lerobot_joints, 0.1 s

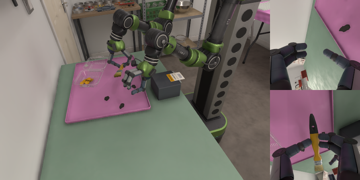R joints -34 31 89 -14 -92 -126, 572 127 925, -11 31 -94, -93 29 21, 15, tips 0 -16 129, 12 16 130, -12 16 130. L joints 10 5 123 -7 -105 15, 588 367 959, 78 43 -45, -40 -22 -89, 39, tips 0 29 129, 12 -27 130, -12 -27 131. Torso joints 574. Base. Camera 663 900 1411, -14 -75 -64, -97 25 -7
{"right_j1.pos": -33.7, "right_j2.pos": 30.7, "right_j3.pos": 89.4, "right_j4.pos": -14.2, "right_j5.pos": -92.1, "right_j6.pos": -126.3, "right_grip.pos": 12, "right_thumb_x.pos": 0.0, "right_thumb_y.pos": -16.3, "right_thumb_z.pos": 128.7, "right_index_x.pos": 11.5, "right_index_y.pos": 16.0, "right_index_z.pos": 129.9, "right_middle_x.pos": -11.5, "right_middle_y.pos": 15.5, "right_middle_z.pos": 130.3, "left_j1.pos": 10.3, "left_j2.pos": 5.0, "left_j3.pos": 122.6, "left_j4.pos": -7.4, "left_j5.pos": -105.4, "left_j6.pos": 14.8, "left_grip.pos": 31, "left_thumb_x.pos": 0.0, "left_thumb_y.pos": 28.9, "left_thumb_z.pos": 129.1, "left_index_x.pos": 11.5, "left_index_y.pos": -27.3, "left_index_z.pos": 130.3, "left_middle_x.pos": -11.5, "left_middle_y.pos": -27.5, "left_middle_z.pos": 130.5, "t1.pos": 573.9, "forward.pos": 0.0, "left.pos": 0.0, "turn_left.pos": 0.0}

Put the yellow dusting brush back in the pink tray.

{"right_j1.pos": -38.5, "right_j2.pos": 31.3, "right_j3.pos": 82.9, "right_j4.pos": -22.0, "right_j5.pos": -84.0, "right_j6.pos": -136.2, "right_grip.pos": 0, "right_thumb_x.pos": 0.0, "right_thumb_y.pos": -4.5, "right_thumb_z.pos": 122.0, "right_index_x.pos": 11.5, "right_index_y.pos": 5.9, "right_index_z.pos": 124.8, "right_middle_x.pos": -11.5, "right_middle_y.pos": 5.6, "right_middle_z.pos": 125.3, "left_j1.pos": 10.3, "left_j2.pos": 5.0, "left_j3.pos": 122.6, "left_j4.pos": -7.5, "left_j5.pos": -105.4, "left_j6.pos": 14.9, "left_grip.pos": 31, "left_thumb_x.pos": 0.0, "left_thumb_y.pos": 29.0, "left_thumb_z.pos": 129.1, "left_index_x.pos": 11.5, "left_index_y.pos": -28.0, "left_index_z.pos": 130.0, "left_middle_x.pos": -11.5, "left_middle_y.pos": -27.8, "left_middle_z.pos": 130.4, "t1.pos": 573.9, "forward.pos": -0.1, "left.pos": 0.0, "turn_left.pos": 0.0}
